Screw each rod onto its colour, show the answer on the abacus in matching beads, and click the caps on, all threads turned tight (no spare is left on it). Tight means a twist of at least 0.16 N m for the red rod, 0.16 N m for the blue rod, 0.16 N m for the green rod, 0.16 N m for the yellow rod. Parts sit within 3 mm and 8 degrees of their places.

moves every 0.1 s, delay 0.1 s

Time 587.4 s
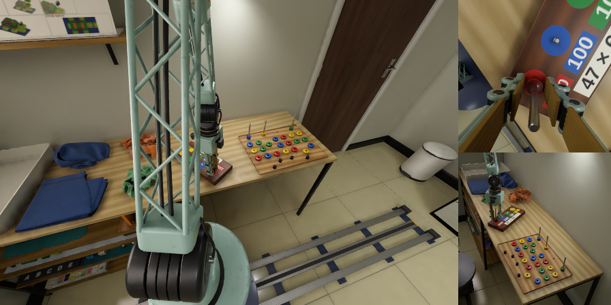C544 R477667392500600500529500596035e476467366 E392544

R500500500500458500500
R500500500500458500500
R500500500500457500500
R500500500500457500500
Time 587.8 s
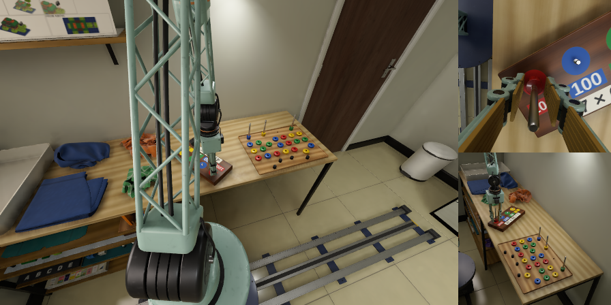C544 R477667392500600500467500595035e476467366 E392544

R500500500500458500500
R500500500500459500500
R500500500500462500500
R500500500500469500484
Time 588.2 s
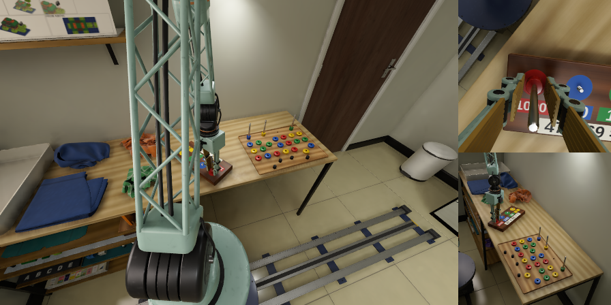C544 R477667392500600500419500558035e476467366 E392544

R501500500500478500500
R501500500500486500500
R500500500500493500500
hold
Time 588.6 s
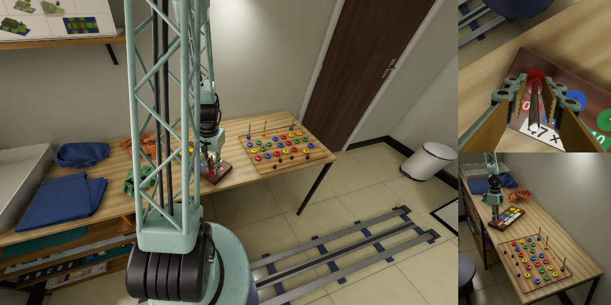C544 R477667392500600500405501532027e476467366 E392544

hold
R500500500500518501500
R500500500500535500500
R500500500501543500500
